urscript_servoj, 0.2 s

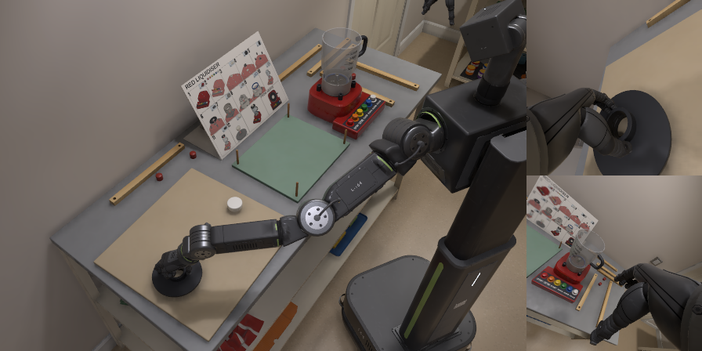R joints 145 52 -110 114 106 -71 41, 449 -153 1286, 0 0 -100, 94 35 0, 81, tips 13 -10 103, 18 88 105, 3 90 105, -11 90 102, -24 88 86. L joints 153 120 -120 39 -122 50 168, 151 852 884, 0 0 -100, -46 -89 0, 56, tips 12 -6 104, 20 -74 105, 5 -74 105, -8 -33 55, -18 -33 50. Torso joints 764. Base. Camera -588 881 2051, 62 -25 -74, -39 -92 -1
servoj([2.5387, 0.9002, -1.9167, 1.9826, 1.8573, -1.2448, 0.7194]) # right
rq_move(0) # right
set_thumb([0.013, -0.010, 0.103]) # right
set_index([0.018, 0.088, 0.105]) # right
set_middle([0.003, 0.090, 0.105]) # right
set_ring([-0.011, 0.090, 0.102]) # right
set_little([-0.024, 0.088, 0.086]) # right
servoj([2.6741, 2.0962, -2.0901, 0.6823, -2.1312, 0.8644, 2.9384]) # left
rq_move(79) # left
set_thumb([0.012, -0.006, 0.104]) # left
set_index([0.020, -0.074, 0.105]) # left
set_middle([0.005, -0.074, 0.105]) # left
set_ring([-0.008, -0.033, 0.055]) # left
set_little([-0.018, -0.033, 0.050]) # left
set_torso([0.764])
set_base([0.000, 0.000, 0.0000])

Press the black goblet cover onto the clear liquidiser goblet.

set_index([0.018, 0.089, 0.105]) # right
rq_move(141) # left
set_thumb([0.012, -0.007, 0.104]) # left
set_index([0.020, -0.064, 0.105]) # left
set_middle([0.005, -0.064, 0.105]) # left
set_ring([-0.008, -0.034, 0.055]) # left
set_base([0.000, 0.000, 0.0001])
